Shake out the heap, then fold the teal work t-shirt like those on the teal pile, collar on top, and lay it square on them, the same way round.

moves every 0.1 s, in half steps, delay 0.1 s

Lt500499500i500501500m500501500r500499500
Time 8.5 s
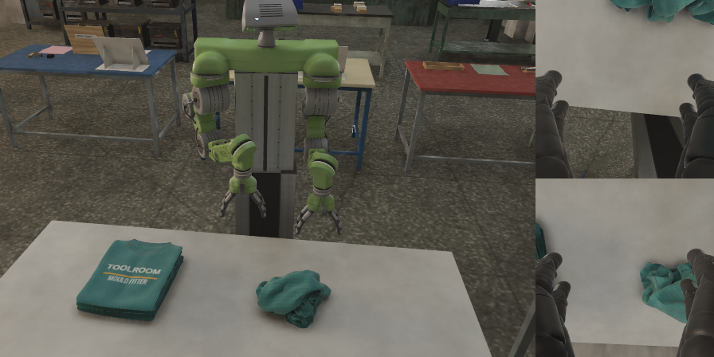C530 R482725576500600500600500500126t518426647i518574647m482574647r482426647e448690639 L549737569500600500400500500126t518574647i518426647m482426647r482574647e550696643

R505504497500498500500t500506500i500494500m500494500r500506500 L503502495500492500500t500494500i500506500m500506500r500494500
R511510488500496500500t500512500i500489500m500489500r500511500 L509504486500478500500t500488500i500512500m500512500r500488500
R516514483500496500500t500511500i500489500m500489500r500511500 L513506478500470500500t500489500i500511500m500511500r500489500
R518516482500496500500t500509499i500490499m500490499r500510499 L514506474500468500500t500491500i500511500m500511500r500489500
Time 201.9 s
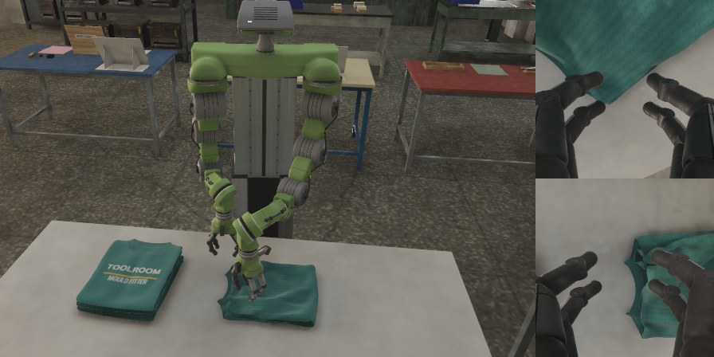C530 R466763568501600500599499490055t518464647i518535646m482535647r482464647e445719640 L489760515500600500562500422045t518530647i518470646m482470647r482530647e526708581

R506504502 L490504504498538500500
R506506502 L490504502498538500500
R506506502 L490506504500538500500
R506504500 L490504504500538500500
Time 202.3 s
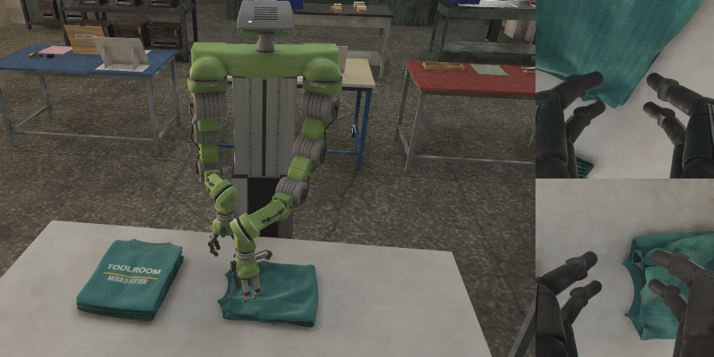C530 R467764568500600500599500489055t518464647i518535646m482535647r482464647e445719640 L487761515501600500538500407045t518530647i518470646m482470647r482530647e525708582

R506504500 L492504504500538500500
R504504500 L492504504500538500500
R504504500 L490504504500540502500
R506504500 L490504504500540502500
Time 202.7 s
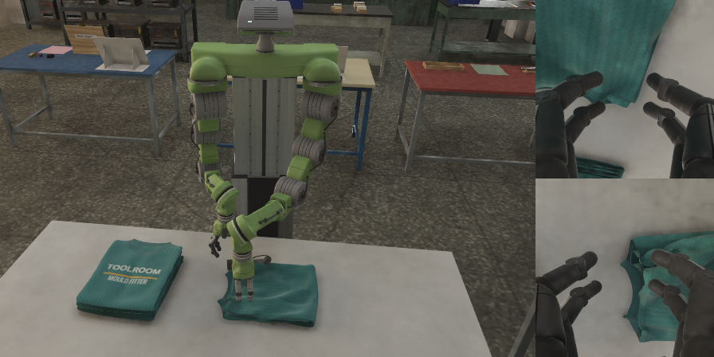C530 R468765567501600500599499489055t518464647i518535646m482535647r482464647e445720640 L484762515501600500510500401045t518530647i518470646m482470647r482530647e524707581

R506504502 L490506504500538500500
R504504502 L490506504500538500500
R504504502 L490506504500538500500
R506504500 L490504504498538500500
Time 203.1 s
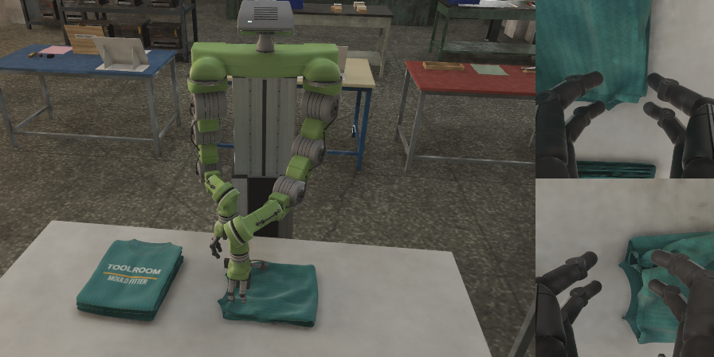C530 R468766567500600500599500489055t518464647i518535646m482535647r482464647e445720639 L482764516500600500481501402045t518530647i518470646m482470647r482530647e523706581

R506504500 L490504504498538502500
R506504500 L492504504500538502500
R506506500 L492506504500538500500
R506506500 L490506504500538500500
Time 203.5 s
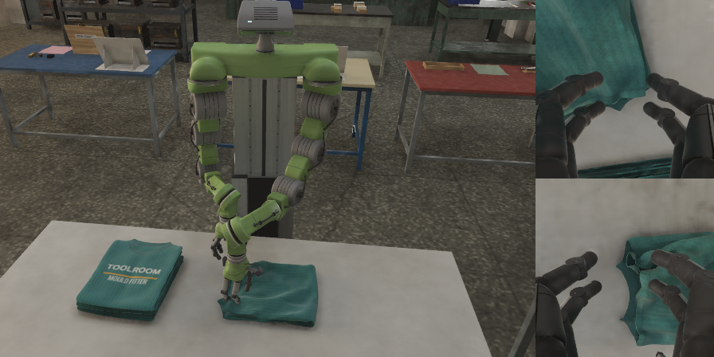C530 R469767567501600500599499489055t518464647i518535646m482535647r482464647e445720639 L480765516500600500455500411045t518530647i518470646m482470647r482530647e522706581

R504504502 L490506504500538500500
R504504502 L490506504500538500500
R506504500 L490506504500538500500
R506504500 L490506504498538502500
